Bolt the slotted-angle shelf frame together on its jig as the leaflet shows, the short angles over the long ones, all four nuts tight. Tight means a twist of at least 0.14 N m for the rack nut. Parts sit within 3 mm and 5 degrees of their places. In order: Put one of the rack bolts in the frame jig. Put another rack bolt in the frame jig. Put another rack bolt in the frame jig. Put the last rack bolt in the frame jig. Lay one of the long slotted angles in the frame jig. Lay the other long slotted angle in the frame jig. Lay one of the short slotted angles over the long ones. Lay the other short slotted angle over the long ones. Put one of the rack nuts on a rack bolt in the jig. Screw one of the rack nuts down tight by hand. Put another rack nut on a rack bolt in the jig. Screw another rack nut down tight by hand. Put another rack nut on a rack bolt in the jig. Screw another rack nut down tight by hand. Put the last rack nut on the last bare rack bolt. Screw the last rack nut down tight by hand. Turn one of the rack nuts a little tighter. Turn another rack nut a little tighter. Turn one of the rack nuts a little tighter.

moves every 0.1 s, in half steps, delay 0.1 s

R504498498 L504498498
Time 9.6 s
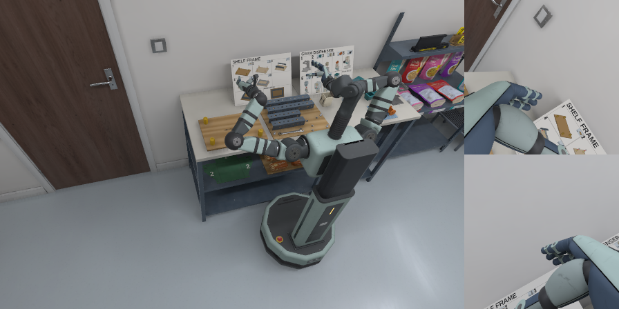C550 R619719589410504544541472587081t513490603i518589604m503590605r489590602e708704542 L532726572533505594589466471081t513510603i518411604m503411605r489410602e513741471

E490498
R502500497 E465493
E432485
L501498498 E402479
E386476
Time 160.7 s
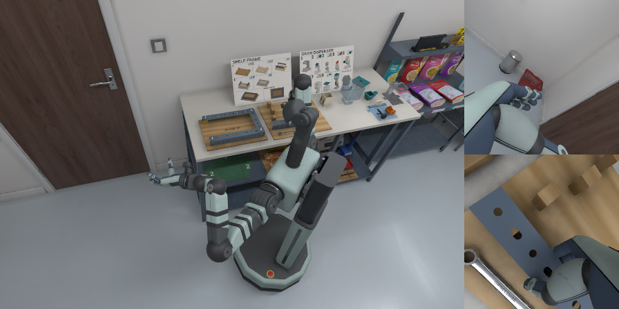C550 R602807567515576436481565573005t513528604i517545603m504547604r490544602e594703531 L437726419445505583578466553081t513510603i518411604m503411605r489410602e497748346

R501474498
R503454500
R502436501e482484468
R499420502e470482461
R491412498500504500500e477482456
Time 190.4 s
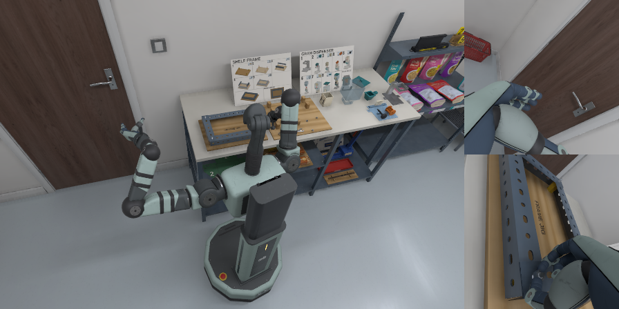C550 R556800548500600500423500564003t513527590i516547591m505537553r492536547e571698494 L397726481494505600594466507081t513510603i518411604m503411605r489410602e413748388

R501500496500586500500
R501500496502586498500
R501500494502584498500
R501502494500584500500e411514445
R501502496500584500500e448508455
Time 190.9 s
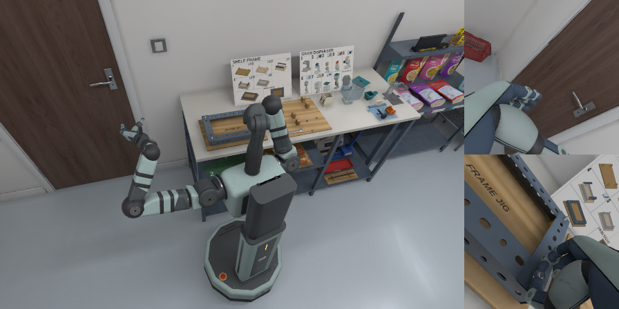C550 R556800548500600499490501599002t513528590i515548591m505537553r492536547e548699481 L397726481494505600594466507081t513510603i518411604m503411605r489410602e413748388

R501500496502586500500e470504471
R501500496502584498500e485504490
R501500496500584498500e500504514
R499500496500584500500e513506534
R499500496502584500500e520510554
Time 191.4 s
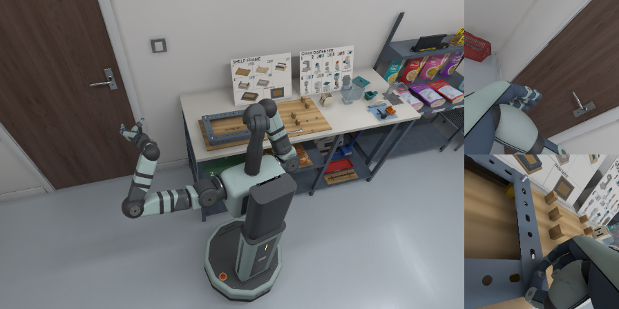C550 R556800548500600499556500583002t513528590i515548591m505537553r492536547e545699478 L397726481494505600594466507081t513510603i518411604m503411605r489410602e413748388

R499500496502586500500e518518564
R499500496500586500500
R499500496500584500500
R497500495500584498500
R497500495500584498500
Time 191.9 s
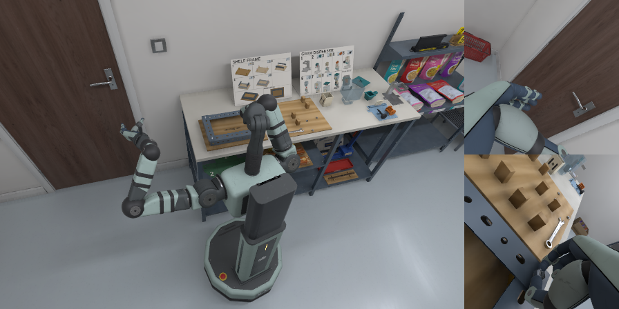C550 R556800547500600500598500520002t514528590i515548591m505537553r492536547e547703491 L397726481494505600594466507081t513510603i518411604m503411605r489410602e413748388

R497500495500580500500
R497500495500566500500
R497500495500550500500
R497500495500528500500
hold
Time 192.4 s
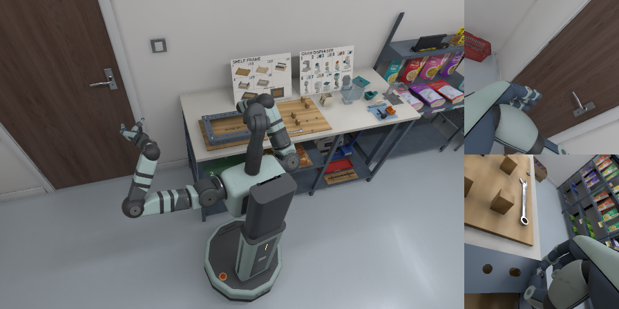C550 R556800547501600500592500461002t515528590i515548591m505537553r492536547e547711502 L397726481494505600594466507081t513510603i518411604m503411605r489410602e413748388

R498500498
hold
R500500498500500500500
hold
hold
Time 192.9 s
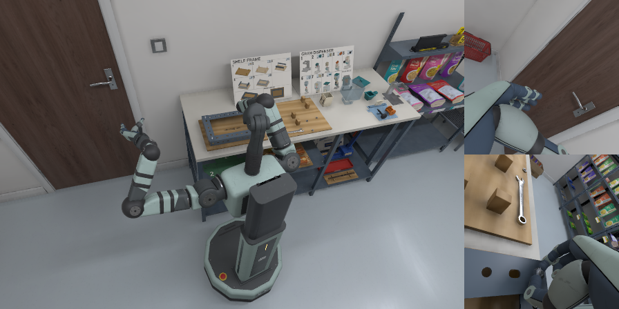C550 R556800547501600500592499460002t515528590i515548591m505537553r492536547e547711503 L397726481494505600594466507081t513510603i518411604m503411605r489410602e413748388

R500498498
Rt501507497i501492496
R498500498500500502500t501503499i501497499
R496500497t500499500i500500501
R496500497498498502500i500501500
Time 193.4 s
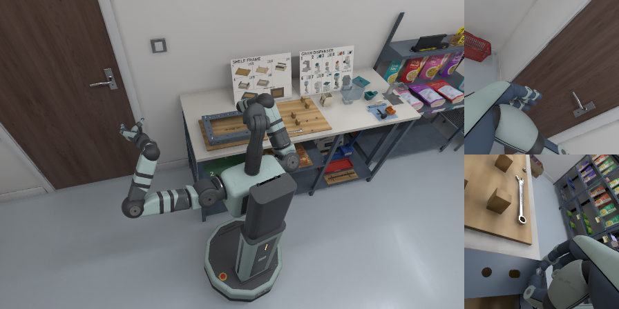C550 R556800547500600500592500460003t516528590i515549592m505537553r492536547e547711503 L397726481494505600594466507081t513510603i518411604m503411605r489410602e413748388

Rt499499500
R498500500500480502500t500499500i500500499
R500498500502458502500t500497500i500501499
R502498498502428502500t499494501i499506499m500500502r500499502
R504498501500402500500i499506499m500500505r500499504
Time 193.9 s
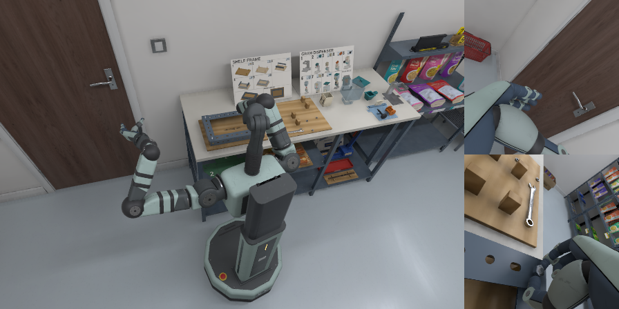C550 R555800547499600499599501490008t515525590i515553592m505537553r492536547e547708498 L397726481494505600594466507081t513510603i518411604m503411605r489410602e413748388

R504498501500390500500t499497500i499506499r500499504
R504498501502388502500i500502500m500500505r500499505
R504500501502388502500m500500505r500499505
R504500503500388502500i500499501
R504500503500388502500
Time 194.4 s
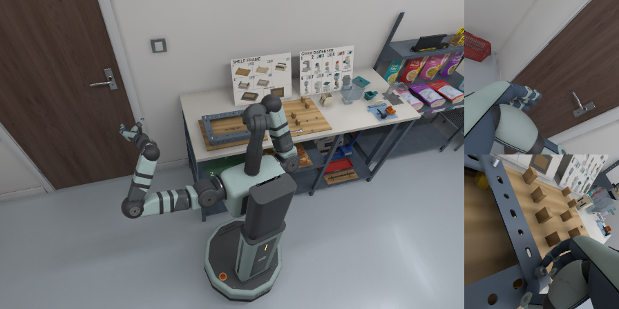C550 R556800547500600499567501574014t514522590i514558591m505537560r492534554e551699486 L397726481494505600594466507081t513510603i518411604m503411605r489410602e413748388

R504500503502392502500i500499500r500500501
R502500502502398502500
R502500502502402502500m500499501
R502500502500404502500e607512515
R500500502500400500500e561514514
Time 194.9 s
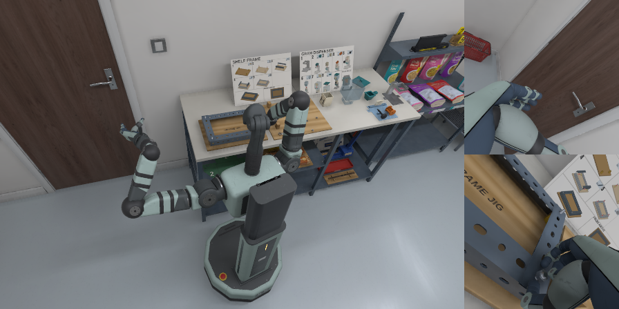C550 R555800548499600499479501598013t514521590i514557591m505537562r492534555e581695488 L397726481494505600594466507081t513510603i518411604m503411605r489410602e413748388

R498498500502396500500e553520525
R498498500502390502500
R500500500502386502500
R502500500502388502500
R500498498500388502500
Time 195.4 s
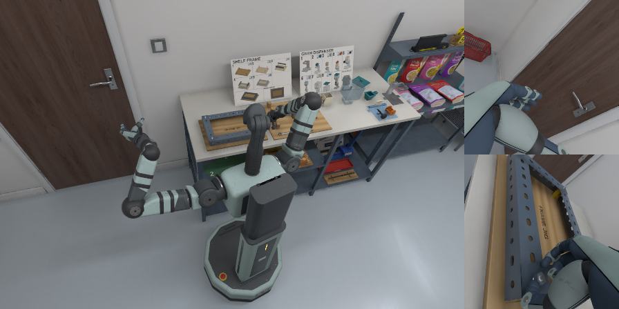C550 R555800548499600500403499526013t514522590i514557591m505536563r492534555e598704498 L398726481494505600594466507081t513510603i518411604m503411605r489410602e413748388

R501498496500388500500
R501500496500392500500
R501500496500412502500
R501500496500438502500
R501498496500468500500
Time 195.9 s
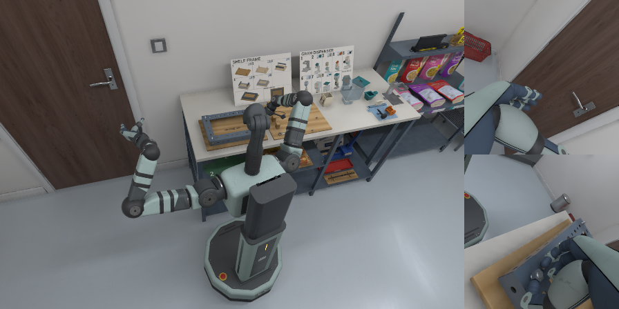C550 R555800548499600500418499443013t514521590i514557591m505536563r492534555e592712511 L397726481494505600594466507081t513510603i518411604m503411605r489410602e413748388

hold
hold
R502500500
R502500500500502500500t500502500i500498500
R502500500500504500500t500505500i500495500
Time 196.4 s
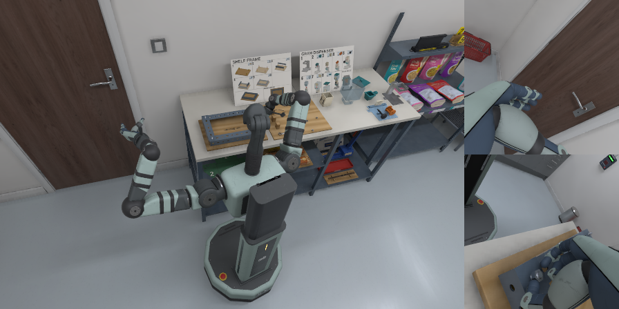C550 R555800548500600500420499440013t514521590i514557591m505536563r492534555e591712511 L397726481494505600594466507081t513510603i518411604m503411605r489410602e413748388

R504498501500506500500
R504498499500506498500i500495500
R502498498t500497500i501495500
R500498498500502500500t500497500i501495500
R502498498500506500500i501495500
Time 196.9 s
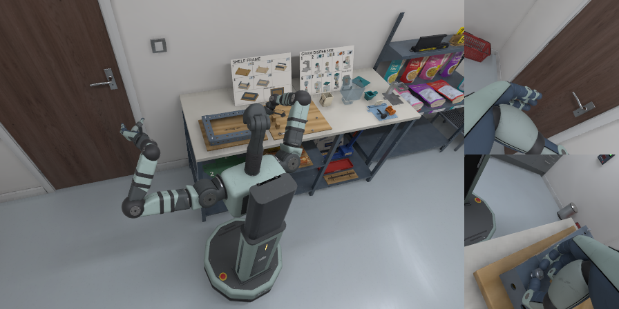C550 R555800548500600500418500443007t514523591i515550592m505536562r492534555e591712511 L397726481494505600594466507081t513510603i518411604m503411605r489410602e413748388

R502500498502520500500i500495500
R502500498502536500500i500499500
R505498497500556500500t500503499i500498498m500501499
R504500499500572500500t501506498i501495497m500500498r500500498
R502500498500580500500t501508497i501493496m500500497
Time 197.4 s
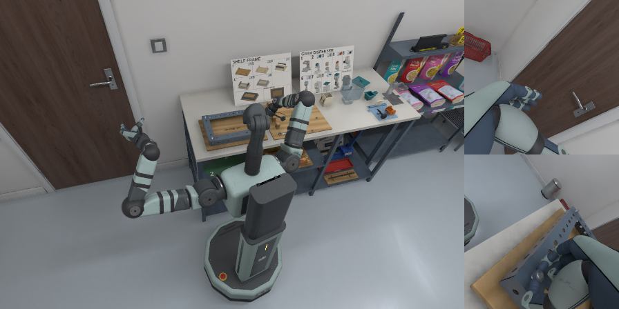C550 R555800548500600500402500480005t514524590i515547591m505537561r492534555e596708505 L397726481494505600594466507081t513510603i518411604m503411605r489410602e413748388

R502498498500580500500t501504499i501496498m500500497r500500497
R500498498500580500500t501504499i501495498m500500497
R500500500502578500500m500500497r500500498
R502500500502578498500t500504498i501495498r500500498
R504498501500580498500i501497498m500500497r500500498
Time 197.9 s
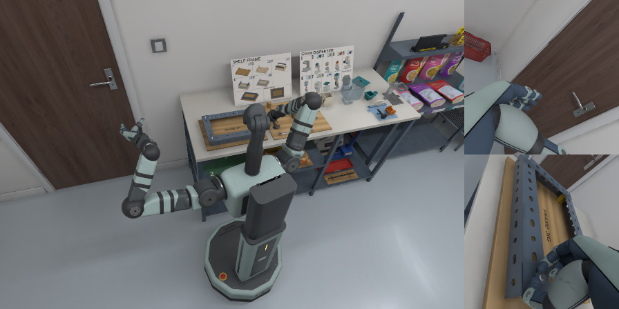C550 R555800548500600500411500545002t515526590i516545591m505536557r492534552e598702496 L397726481494505600594466507081t513510603i518411604m503411605r489410602e413748388

R504498501500580500500t499502499i500498499r500500498
R502498500500580500500t500502499m500500498r500500498
R504500501500580500500t500501499m500501498r500501498
R504500501500580500500m500501499
R504500499500580500500
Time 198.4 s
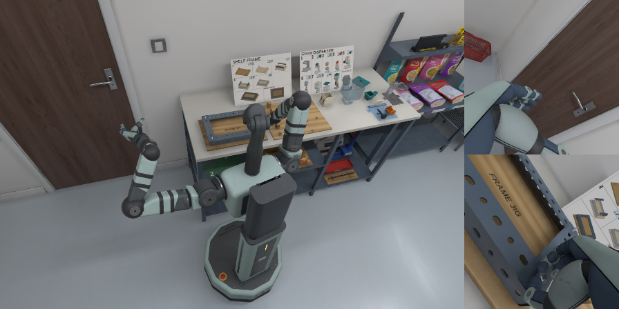C550 R555800548500600499465501593002t515527590i516546591m505537554r492534549e583695488 L397726481494505600594466507081t513510603i518411604m503411605r489410602e413748388

R504500499500580500500t500501500r500501499
R504500499500580500500
R505500497500580500500t500502499i501496498m500500499e408520481
R505500497502582500500t500503499i501495498e443518499
R505500497500582500500t500504498i501495497r500501499e475518520
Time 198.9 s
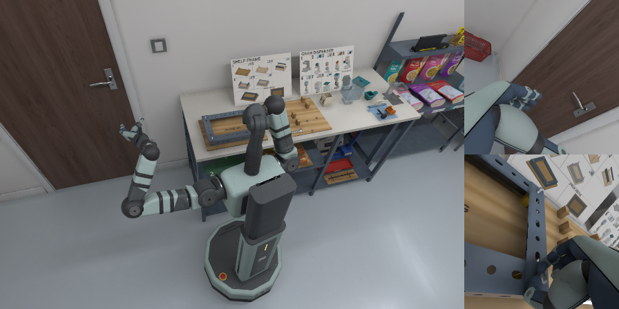C550 R555800548500600500543500590001t515528589i516544590m505537553r492536548e552697481 L397726481494505600594466507081t513510603i518411604m503411605r489410602e413748388

R505500497500580500500t501505498i501495497
R503500494500580500500t501505498i501496497e482522536
R503500494500580500500e491524547
R503500494500582502500t500505499i500494498
R505500495498582502500t500505499
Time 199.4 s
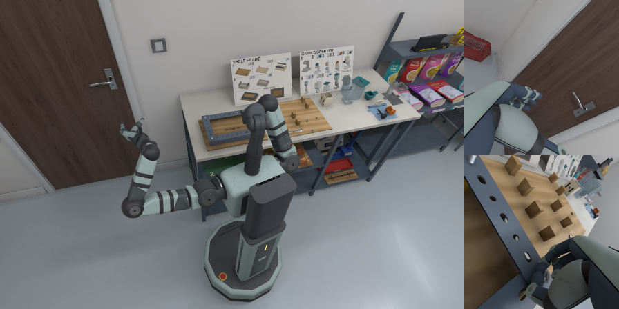C550 R556800548500600501590499544000t515532588i517541588m505537553r492536547e548701488 L397726481494505600594466507081t513510603i518411604m503411605r489410602e413748388

R503500494498580500500
R503502496500580500500t500507498i499494498
R503502496500576500500t501508497
R503502494498562502500i499495497
R502502488498542502500t502508496
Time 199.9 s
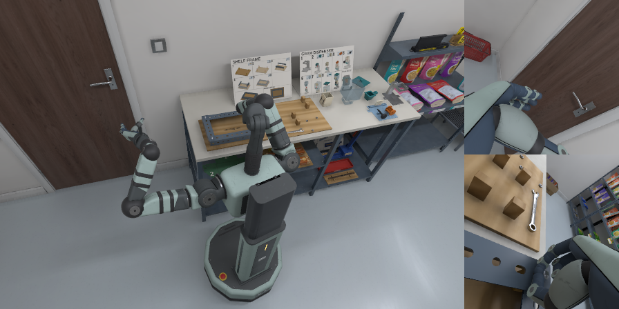C550 R556800548501600501596499473000t514532589i517539590m505537553r492536547e546709500 L397726482494505600594466507081t513510603i518411604m503411605r489410602e413748388

R500502488500522502500t502509496
R500502488
R500502490498500502500i501492495
hold
hold
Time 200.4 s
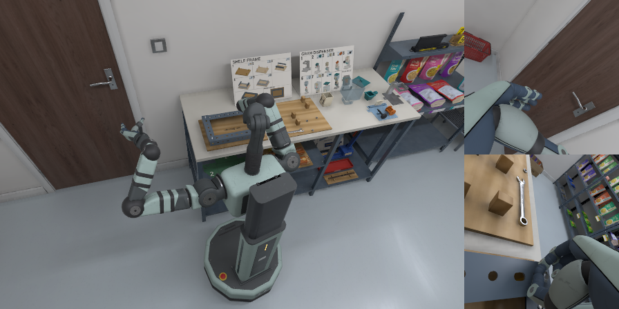C550 R556799548500600501591500459000t514532590i517539590m505537553r492536547e547711503 L397726481494505600594466507081t513510603i518411604m503411605r489410602e413748388

R501498496500500500500
hold
R501500496t502510496i501492494
hold
hold
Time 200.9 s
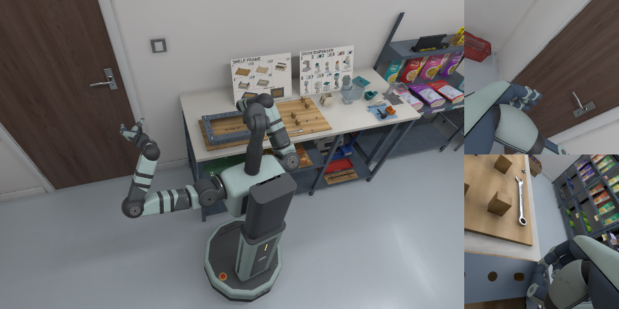C550 R556799548501600501591500458000t514532590i517539591m505537553r492536547e547712503 L397726481494505600594466507081t513510603i518411604m503411605r489410602e413748387

R502498498500500500500
hold
hold
hold
R502500498500500500500i502491493
hold
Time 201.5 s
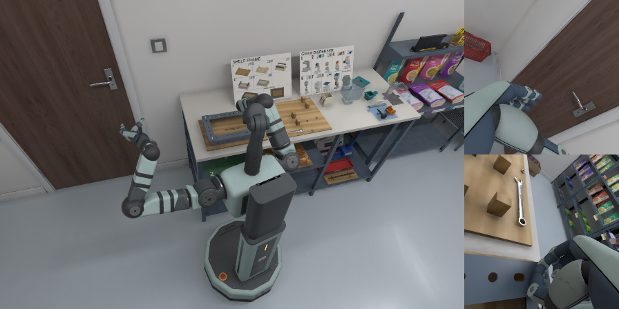C550 R556799548502600501591499458000t514533591i517539591m505537553r492536547e546712503 L397726481494505600594466507081t513510603i518411604m503411605r489410602e413748387

hold
Rt502509495i502492493
Rt502508495i502493493
R501500496499496504500t501504496i501499495m500500501r500499502
R501500494497496506500t501495499i500510499m500499506r500499504
R503500494497496506500t500487501i498518501m500499505r500498507
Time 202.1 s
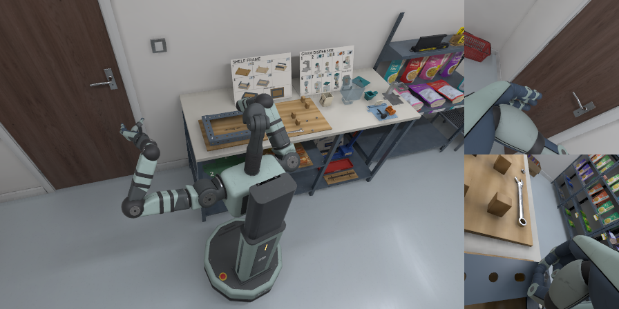C550 R556799548501600500591500458000t514533589i517541589m505537554r492536548e547712503 L397726481494505600594466507081t513510603i518411604m503411605r489410602e413748388

R503498496499496504500t500486501i498519502m500499507r500499506
R502500490500478502500i497517502m500500505
R500502490502452500500t500496500i498507500r500499503
R501502494502424502500i499501500
R504500499500402502500t500501500i500497500
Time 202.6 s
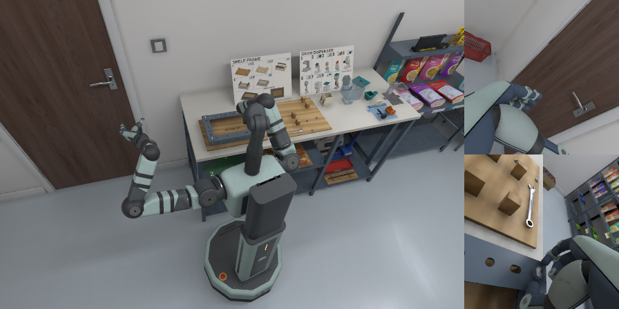C550 R555800547500600500598500481016t514520590i514561592m505536562r492534555e547709500 L397726481494505600594466507081t513510603i518411604m503411605r489410602e413748387

R504500501500390500500t500501500
R504500501502386500500
R504500501502386502500i500499500
R504500503500390502500t500501500
R502500502500392502500i500499500
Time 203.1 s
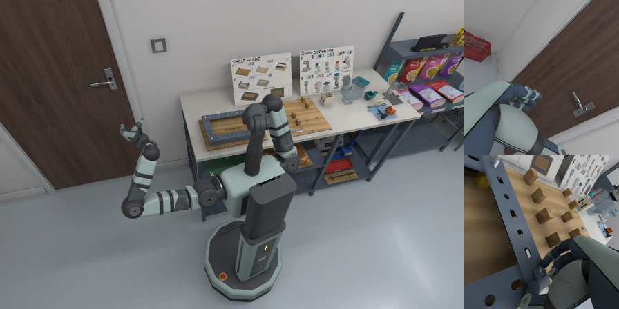C550 R556800547499600500567501574014t514521590i514558592m505536562r492533556e552699487 L397726481494505600594466507081t513510603i518411604m503411605r489410602e413748388

R502500502502392502500
R502500502502396502500
R502500502502402500500e635504517
R502500500502404500500e603512512
R500500500500402500500e565514512
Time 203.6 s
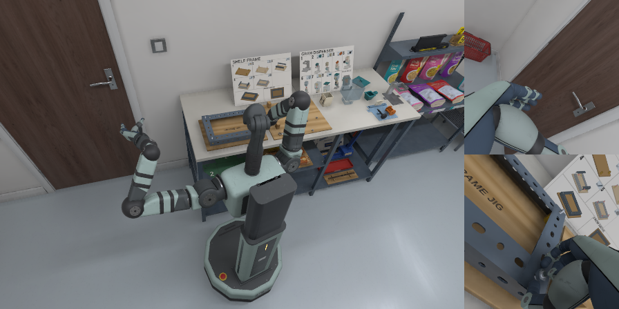C550 R556800548499600500478500598013t514522590i514557591m505536562r492533556e582695488 L397726481494505600594466507081t513510603i518411604m503411605r489410602e413748388

R498500500500396500500e547520526
R498498500502390502500e538528538
R500498500502388502500
R502500500502386502500
R502500498502386502500
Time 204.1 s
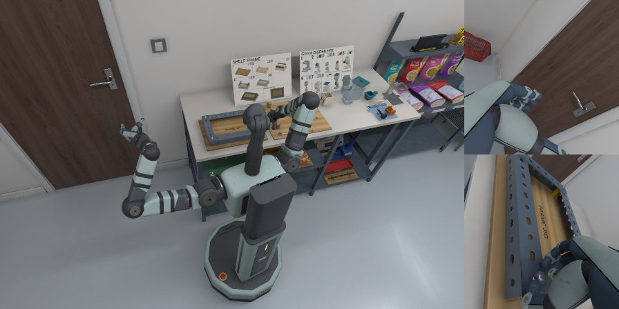C550 R555800548499600500407499536013t514522590i514557592m505536562r492533556e595701495 L397726481494505600594466507081t513510603i518411604m503411605r489410602e413748388

R500500498502388500500
R499498496500394500500
R499498496500414500500
R501500496500442500500
R503500496500472500500
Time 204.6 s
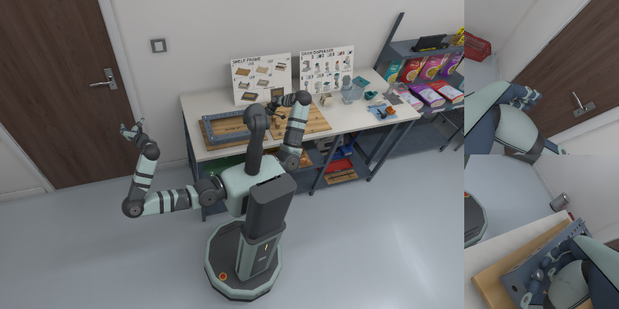C550 R555800548499600500415499448013t514522590i514557592m505536562r492533556e592711509 L397726481494505600594466507081t513510603i518411604m503411605r489410602e413748388

R502498498500492500500
hold
hold
R500500500498520500500
R500500500498540498500
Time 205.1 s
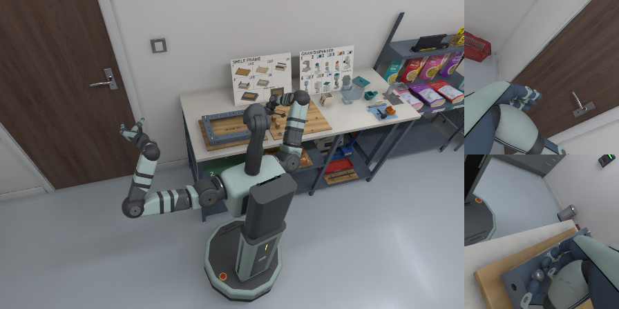C550 R555800548499600500416499446013t514522590i514557592m505536562r492533556e591712511 L397726481494505600594466507081t513510603i518411604m503411605r489410602e413748388

R502498498500562498500
R502498498502574498500
R502498498500566500500
R502498500500548500500
R502500500500526500500
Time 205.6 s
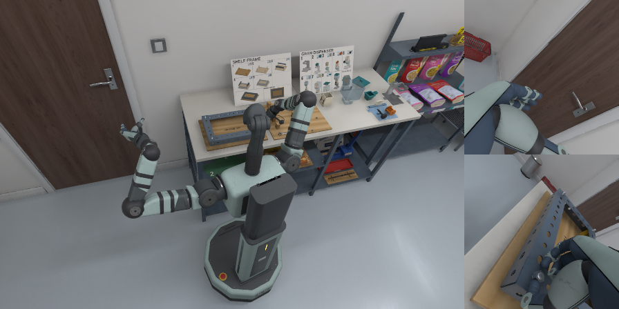C550 R555800548500600500400500498013t514522590i514557592m505536562r492533556e595706502 L397726481494505600594466507081t513510603i518411604m503411605r489410602e413748388

R500500500
R500500498500502500500
hold
R502498498
Rt500501500i500498500
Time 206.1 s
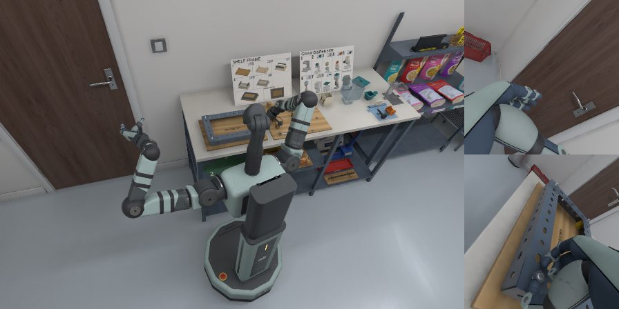C550 R555800548500600500400500503013t514522590i514557592m505536562r492533556e595705502 L397726481494505600594466507081t513510603i518411604m503411605r489410602e413748388

R502498500502498500500t501504500i501495500
hold
R502498498t501504500i501495500
Rt500498500i501495500
Ri500495500
R500498498500502500500i500495500
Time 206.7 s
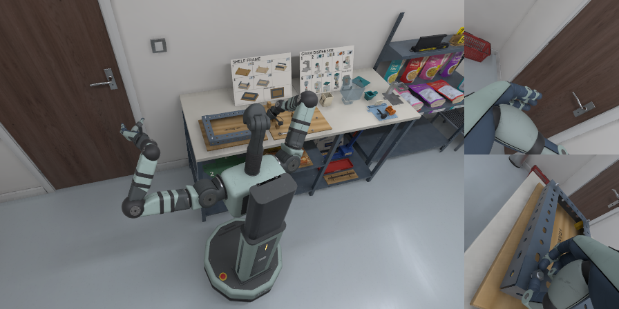C550 R555800548500600500400500502007t515524591i515551592m505536562r492533556e595705501 L397726481494505600594466507081t513510603i518411604m503411605r489410602e413748388

R500498498500516500500i500495500
R502500498500534500500i501495500
R503500496500554500500i500499499
R503500496500570500500t500504499i501497498m500500499r500500499
R502498498500578500500t500507498i501495496m500500497r500500497
